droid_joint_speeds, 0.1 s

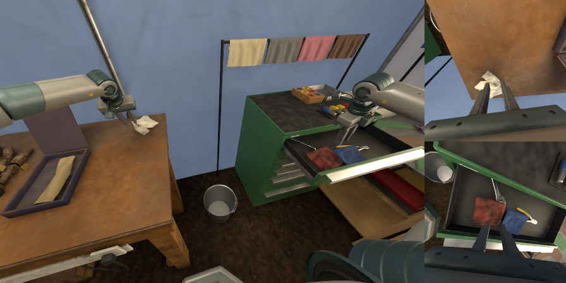R joints 107 89 -102 101 -106 96 2, 458 -706 159, 3 -29 -96, 15 -94 29, 30. L joints 100 30 -104 77 -101 66 56, 833 216 171, 46 2 -89, -8 100 -1, 30. Torso joints 712. Base. Head -15 42. Camera 136 -24 592, 71 -19 -67, -26 -97 0

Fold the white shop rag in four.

[-0.01, -0.10, 0.18, 0.20, 0.49, 0.08, -0.12, 0.76, -0.01, -0.14, -0.01, -0.19, 0.04, 0.13, 0.19, 0.76, 0.000, 0.000, 0.000, 0.00, 0.00, 0.00]
